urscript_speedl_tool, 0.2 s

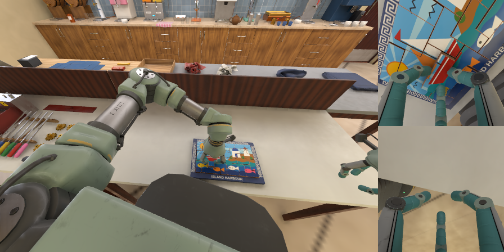R 570 446 155, 0 100 0, 94 0 -35, 44, tips 0 -30 146, 26 15 147, -26 15 146. L 104 549 280, 1 100 0, 81 -1 -58, 32, tips 0 22 147, 24 -14 147, -20 -11 147. Base. Head 19 48. Camera 585, 0 75 67, 100 0 0

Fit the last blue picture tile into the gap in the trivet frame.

speedl(in_tool([0.000, 0.000, 0.000, 0.00, 0.00, 0.00]), a=5) # right
rq_move(176) # right
set_thumb([0.000, 0.000, 0.000]) # right
set_index([0.000, 0.000, 0.000]) # right
set_middle([0.000, 0.000, 0.000]) # right
speedl(in_tool([0.000, 0.000, 0.000, 0.00, 0.00, 0.00]), a=5) # left
rq_move(201) # left
set_thumb([-0.005, 0.050, 0.020]) # left
set_index([0.070, -0.040, 0.025]) # left
set_middle([-0.065, -0.035, 0.025]) # left
set_base([0.000, 0.000, 0.00])
set_head([0.00, 0.00])
